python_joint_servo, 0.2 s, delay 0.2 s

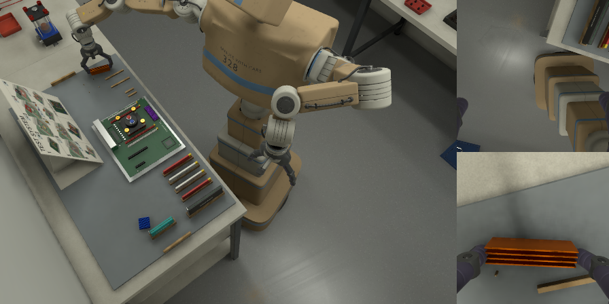R joints 59 79 -96 43 -58 22 -83, 195 -725 34, 0 0 -100, -80 60 0, 83, tips 0 -51 146, 0 48 147. L joints 143 28 -125 105 -73 42 -111, 369 254 360, 0 0 -100, 0 -100 0, 126, tips 0 75 146, 0 -74 147. Torso joints 555. Base. Camera 842 410 1388, -39 -26 -88, -54 84 0
right.servo_j([1.027, 1.379, -1.681, 0.746, -1.017, 0.389, -1.443])
right.gripper.move(0.083)
right.move_thumb(0.000, -0.051, 0.146)
right.move_index(0.000, 0.048, 0.147)
left.servo_j([2.501, 0.483, -2.174, 1.829, -1.271, 0.735, -1.933])
left.gripper.move(0.126)
left.move_thumb(0.000, 0.075, 0.146)
left.move_index(0.000, -0.074, 0.147)
torso.move(0.555)
base.move(0.000, 0.000, 0.000)

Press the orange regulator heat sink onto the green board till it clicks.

right.servo_j([1.059, 1.397, -1.675, 0.765, -1.050, 0.368, -1.456])
right.gripper.move(0.067)
right.move_thumb(0.000, -0.017, 0.141)
right.move_index(0.000, 0.003, 0.136)
